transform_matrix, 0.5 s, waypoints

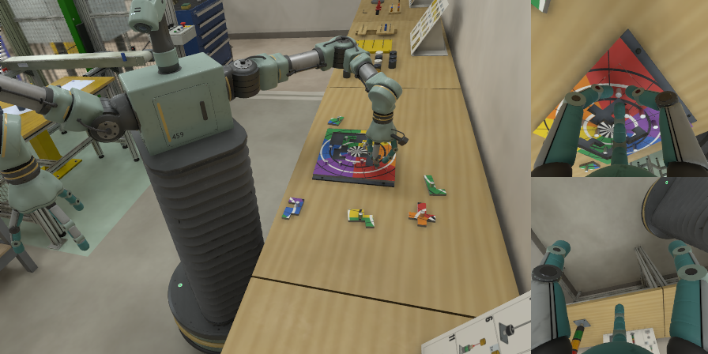R 360 -375 1081, 0 0 -100, 0 100 0, 142, tips 0 -82 147, 71 41 147, -71 41 147. L 332 535 875, 0 0 -100, 53 -85 0, 22, tips 0 19 146, 16 -10 147, -17 -10 146. Base. Camera 1068 -184 1578, -74 31 -60, 46 88 -11
right matrix: -1.000 0.000 -0.002 0.360 0.000 1.000 0.001 -0.375 0.002 0.001 -1.000 1.081; gripper: 0.142; thumb: 0.000 -0.082 0.147; index: 0.071 0.041 0.147; middle: -0.071 0.041 0.147
left matrix: 0.848 0.530 0.000 0.332 0.530 -0.848 -0.003 0.535 -0.002 0.003 -1.000 0.875; gripper: 0.022; thumb: 0.000 0.019 0.146; index: 0.016 -0.010 0.147; middle: -0.017 -0.010 0.146
base: 0.000 0.000 0.000

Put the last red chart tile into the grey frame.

right matrix: -1.000 0.000 -0.001 0.361 0.000 1.000 0.001 -0.375 0.001 0.001 -1.000 1.081
left matrix: 0.986 0.169 0.001 0.522 0.169 -0.986 -0.003 0.499 0.001 0.003 -1.000 0.886; index: 0.017 -0.010 0.147; middle: -0.016 -0.009 0.146
